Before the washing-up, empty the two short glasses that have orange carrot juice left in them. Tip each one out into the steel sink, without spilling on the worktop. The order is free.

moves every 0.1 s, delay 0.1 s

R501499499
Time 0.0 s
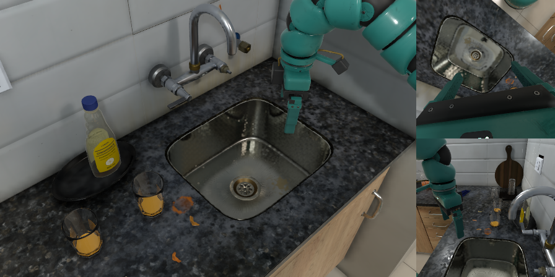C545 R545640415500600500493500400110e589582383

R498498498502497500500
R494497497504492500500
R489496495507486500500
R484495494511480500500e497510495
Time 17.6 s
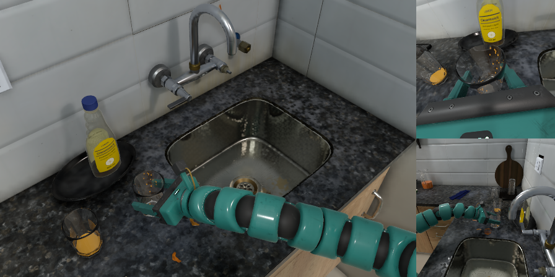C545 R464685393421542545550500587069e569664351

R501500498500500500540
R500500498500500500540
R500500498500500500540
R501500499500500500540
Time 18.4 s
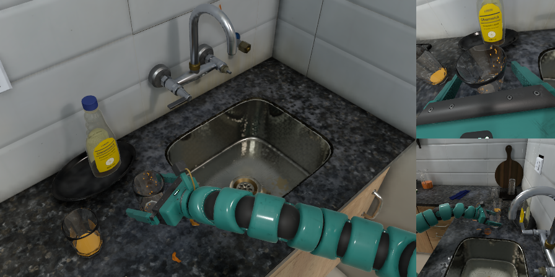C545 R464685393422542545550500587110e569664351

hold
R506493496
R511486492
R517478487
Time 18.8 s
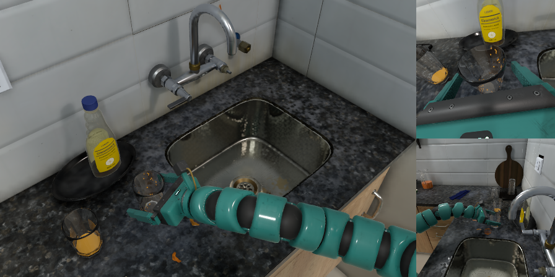C545 R465684391421542545550500587110e569664352

R520473481
R516469472500498500500
R509469465500496500500
R495475461500494499500
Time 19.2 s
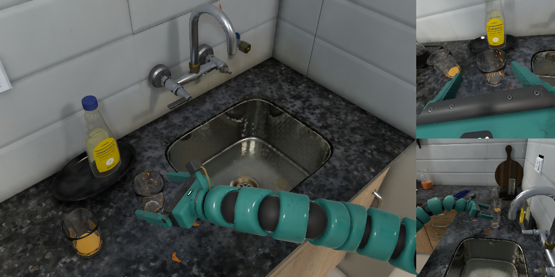C545 R472672382421542544549500587110e576661354

R481482459499493500500e481495484
R471491461499493500500
R466496465500493500500
R467499472501494500500
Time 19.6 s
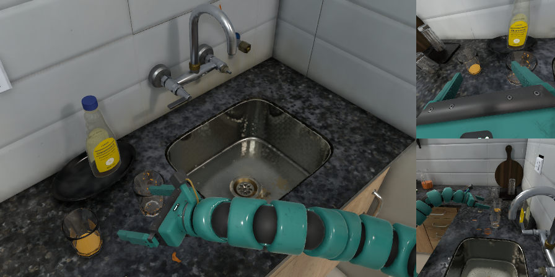C545 R463666366417542536540501592110e570658348

R473502478500496500500
R480501485500497501500
R487500490
R495500496
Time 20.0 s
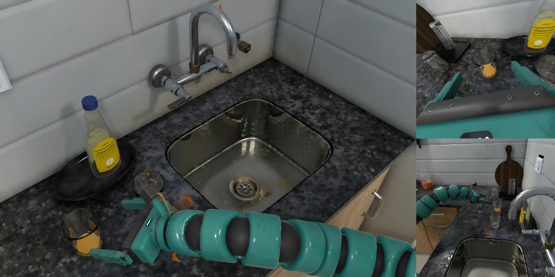C545 R452667358415542531534500594110e560657340

hold
R501498499
hold
hold
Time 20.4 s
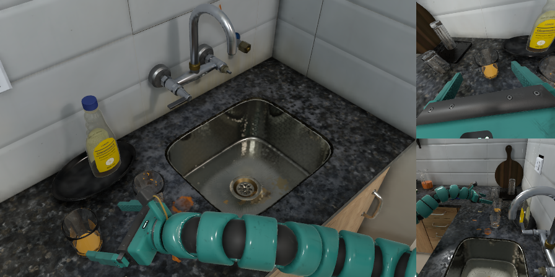C545 R451667357415542531534500594110e559657338

hold
R496504503
R490511506
R483519509
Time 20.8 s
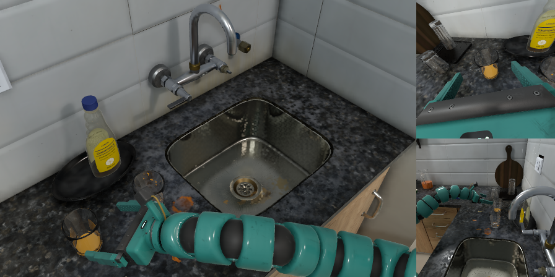C545 R449669358415542531534500594110e558657338

R479523511
R478524511
R479524510
R480518508
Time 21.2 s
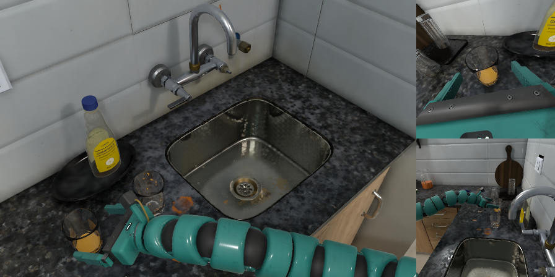C545 R440679363415542530534501594110e551657333

R483514506501501499460
R488508504501501499460e482493496
R491503502500500500460
R496501501500500500460
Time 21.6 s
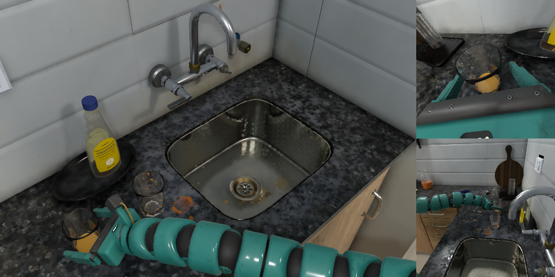C545 R432685366415543531535500594091e541654330

R500499499501500500460
R501498498500500500460
R501498499500500500490
R501498500500500500490
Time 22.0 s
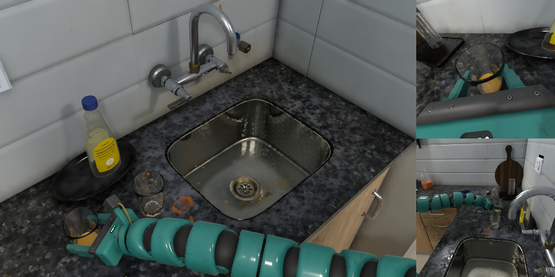C545 R432685365415543531534500594068e540653330

R501498499500500500490
hold
hold
hold
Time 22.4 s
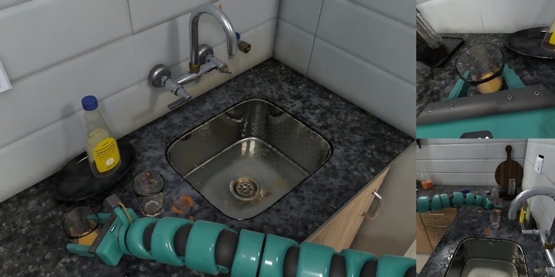C545 R432685366415543531534500594068e540653330

hold
hold
R500497499
hold
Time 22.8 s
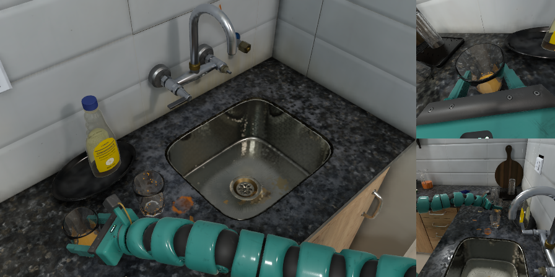C545 R432685366415543531534500594068e540653330

hold
hold
hold
R501498498
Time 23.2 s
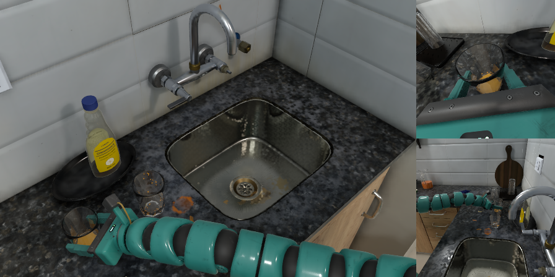C545 R431685366415543531534500594068e540653330

hold
hold
hold
hold
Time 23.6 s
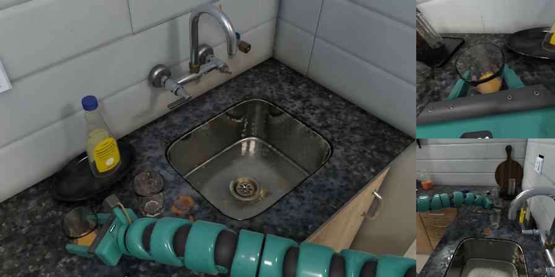C545 R431685365415543531534500594068e540653330

hold
hold
hold
R503490499
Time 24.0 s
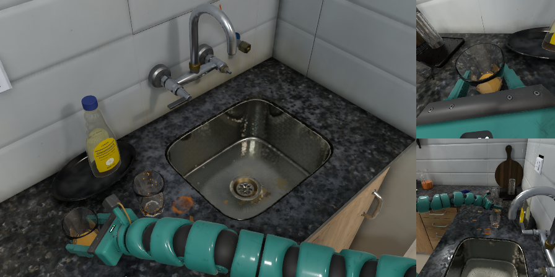C545 R431685365415543531534500594068e540653330

R506482499
R514474498
R525472497
R536473497500501501500
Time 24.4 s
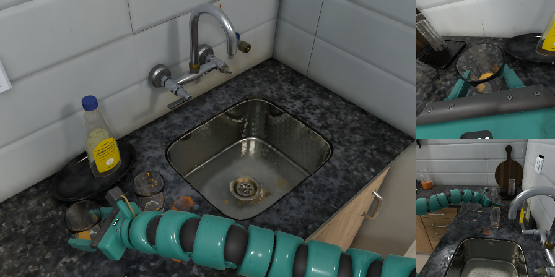C545 R436677365415543531535500594068e543654332

R544478498500502501500e542500524
R548483501500503500500e544496528
R551484503501505500500e544496529
R553493509500506500500e542500528
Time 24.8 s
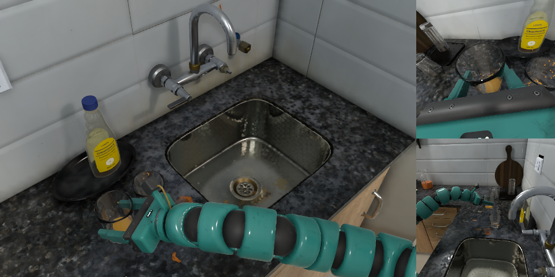C545 R455668365416542535538500592068e560656341

R552497514500507500500e540501526
R552500520500508500500e538509521
R551502526500508499500e536512518
R547502533500508500500
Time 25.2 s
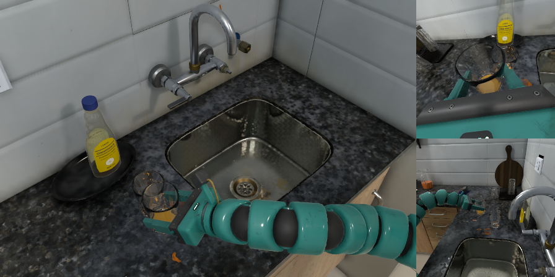C545 R478667372421542544548500588068e578657352

R543503537500508500500
R539506542500509500500
R535507547500509500500
R530507551500508500500
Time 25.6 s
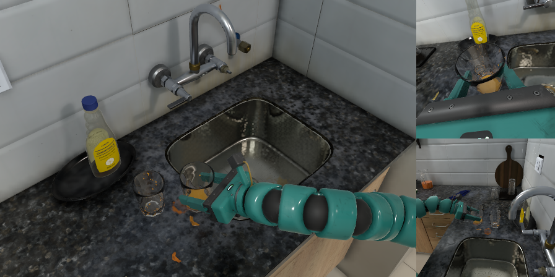C545 R495669388426542553558500581068e593659360

R526506552500508500500e518502516
R521506552500508500500e510507512
R517505551500507500500e504510510
R514504546501505500500e503506511
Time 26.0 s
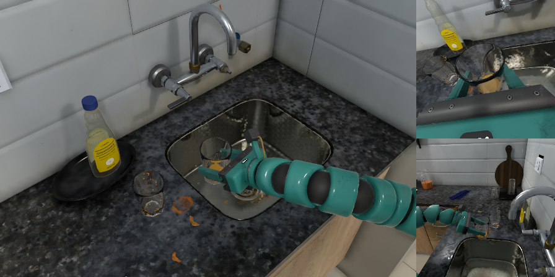C545 R504673411433543560567500574068e600660367

R511504540501504500500e502501511
R508502529e502500509
R506502520e502499507
R503500509
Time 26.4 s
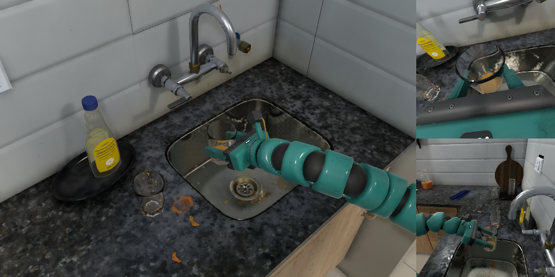C545 R508675427436543564570499571068e601662372

hold
hold
hold
hold
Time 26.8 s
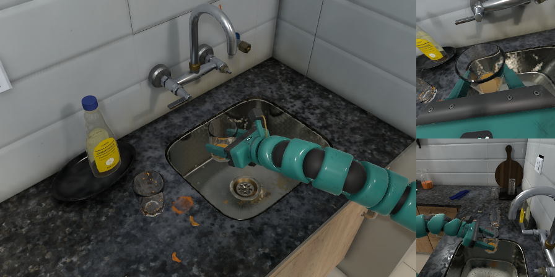C545 R508675429436543564570499571068e601661373

hold
hold
R501498499495503506500
R501498499489507512500
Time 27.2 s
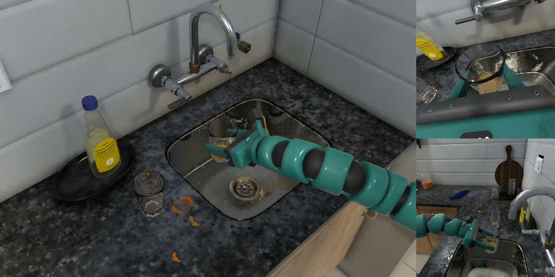C545 R508675429436543564571501571068e601661373

R501498499482512518500
R501498499476516524500
R501497499472519529500
R501497500470521532500
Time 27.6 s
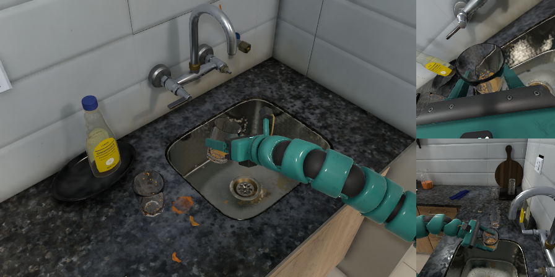C545 R508675429436543563576542549068e599666371

R501498500469521532500e481518481
R501499499470520530500
R501498499473518527500
R501498499476516525500
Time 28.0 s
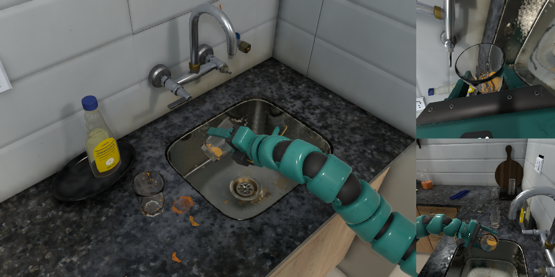C545 R508675429435543563554584498068e592673363

R501498499479514522500
R501498499482513519500
R501498499483512517500
R501498499483511517500
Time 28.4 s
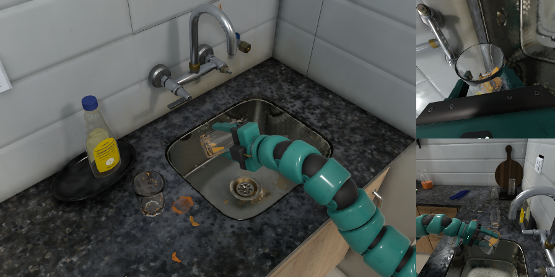C545 R508675429436543563523590463068e587675356

R501498499483511518500
R501498499483511518500
R501498499484511517500e487495486
R501498499485511516500
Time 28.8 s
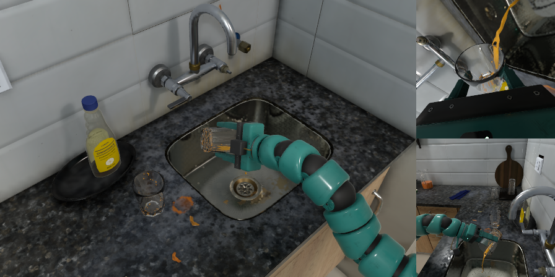C545 R508675429435542563492579439068e583674351

R501497498488509515500
R501495499492506513500
R501494500495505512500
R500492499497504511500
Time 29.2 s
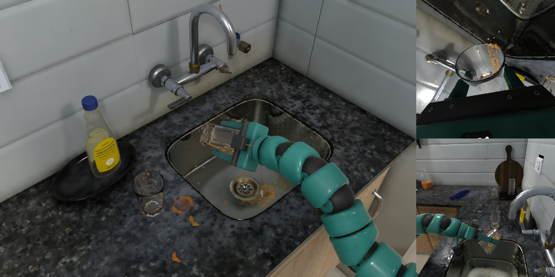C545 R508674429434539564469564429068e579672346

R500492499499503510500
R501492499500502509500
R501493499500502508500
R501493499500502507500
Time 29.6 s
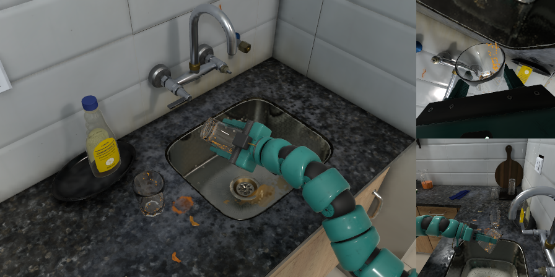C545 R508671429432531566457557430068e579673343

R500494499501501506500
R500494500501501505500
R501496499501501504500
R501497499500500503500
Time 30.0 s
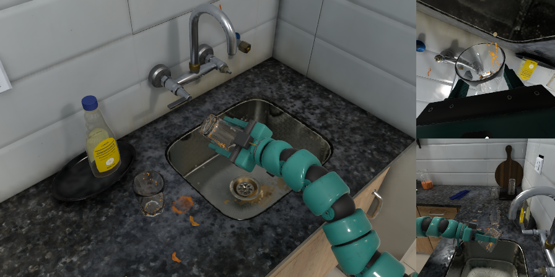C545 R508669429431525568451553431068e580674342

R501497498500500502500
R501497499500500502500
hold
hold
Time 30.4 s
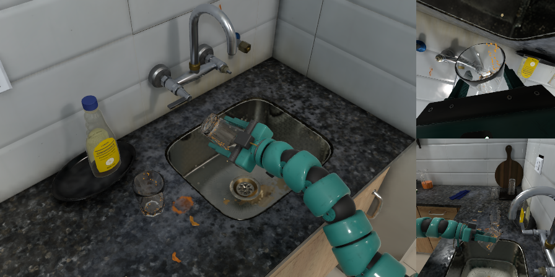C545 R508669429430523568450552431068e580675341

hold
R501498498506498495500
R501498498512496488500
R501500499519494479500
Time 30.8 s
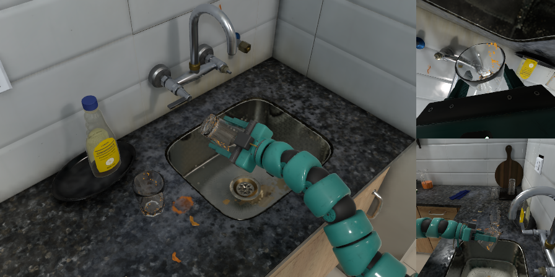C545 R508669429430523568454558433068e581675342

R500502499524491472500
R500503499527488467500e517504525
R501503499528487464500
R501504497528485463500
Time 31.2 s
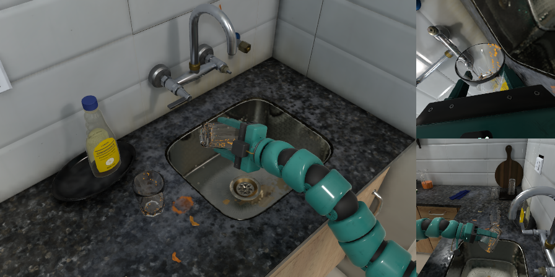C545 R508671429431528567495590457068e587678350

R500504495527484463500
R500504492527483463500
R499503488527482464500e512484520
R498501483528480465500e511484515
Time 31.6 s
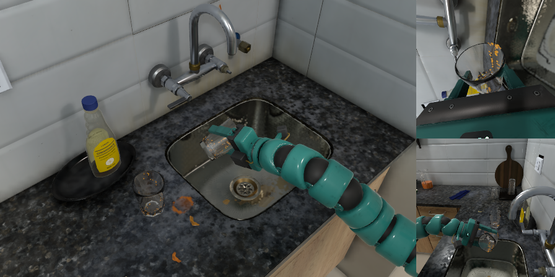C545 R508674427434539565552585502068e594674362

R497499478529479466500
R496496473530479469500
R494494469530478471500
R492495463529478473500
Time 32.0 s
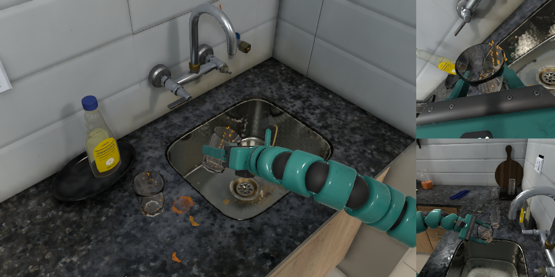C545 R506673417435542563576540552068e599666367

R489494458525479477500e499489495
R484493453515484486500e490498488
R480491451506488494500e485500486
R475491451501491499500
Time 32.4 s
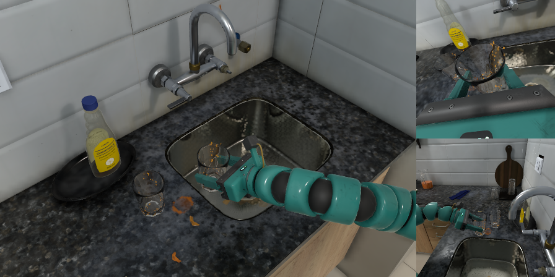C545 R501671399430542557563500577068e599661365

R471492453500492501500
R467493456499493501500
R463493460499492500500
R458494465500492500500
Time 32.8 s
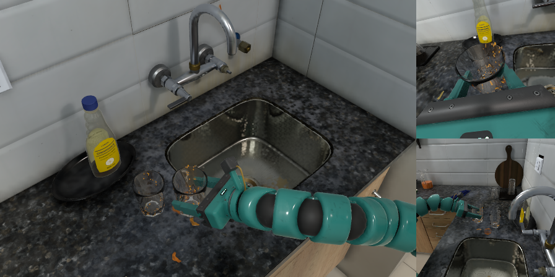C545 R487668380424543549554500584068e589660358

R455496469500492501500
R453497475500493501500
R451498480500493501500
R450502486500493501500
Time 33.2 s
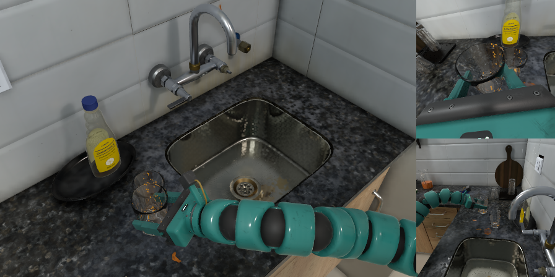C545 R467667368419543539544500590068e574658350

R450504490500493501500
R452510495500495501500
R455515498500497501500
R462518500e460499478
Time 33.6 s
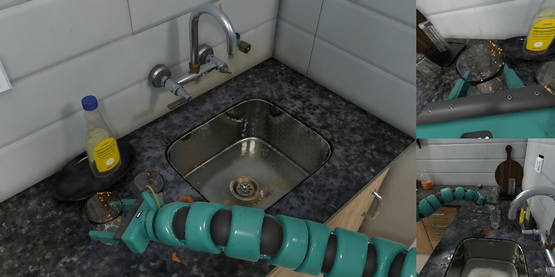C545 R444671365415542531535501594068e556655339

R471519500501500500500e467502486
R481516500e478498491
R491516500
R497511501
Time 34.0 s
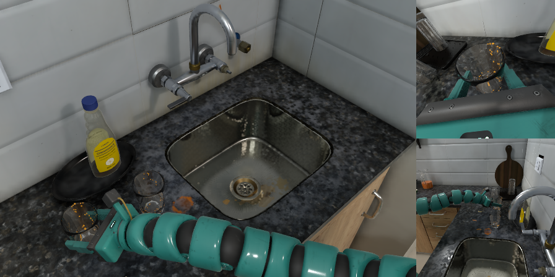C545 R432680364415543531534500594068e542654331

R500508501500500500500
R501506500
R501505499
hold
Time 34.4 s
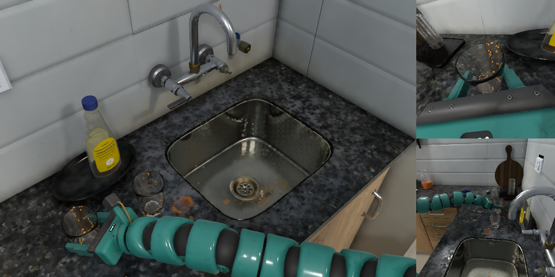C545 R432684365415543531534500594068e540653330

hold
hold
R501498500500500500540
R501498500500500500540
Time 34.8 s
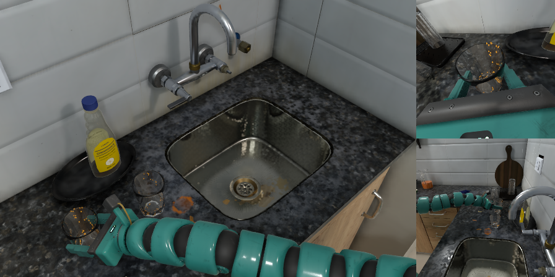C545 R432685365415543531534500594068e540654330

R501498499500500500540
R501498498500500501540
R501499499500500501526
hold
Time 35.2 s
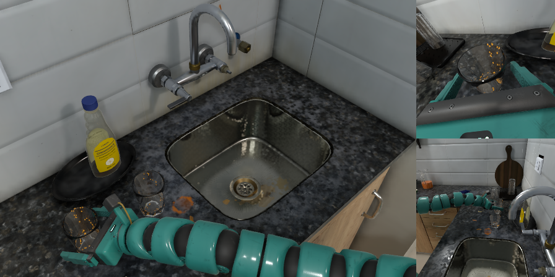C545 R432685365415542531534500594110e540654330

hold
hold
R506494497
R512488495
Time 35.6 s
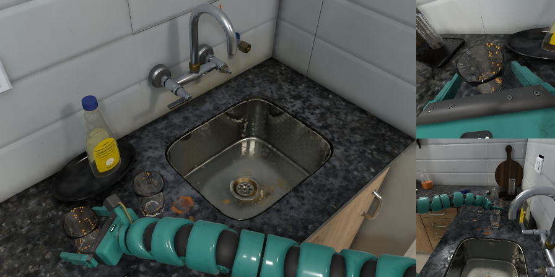C545 R432685365415542531534500594110e540654330

R518481493
R521473491500500499500
R523467491499500496500
R521463491497500493500
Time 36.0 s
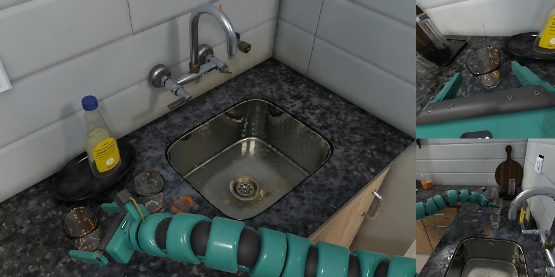C545 R440676363416544531534500594110e548657333

R519465492496500489500
R517466493495499487500
R514470494496499488500
R510474496497500490500
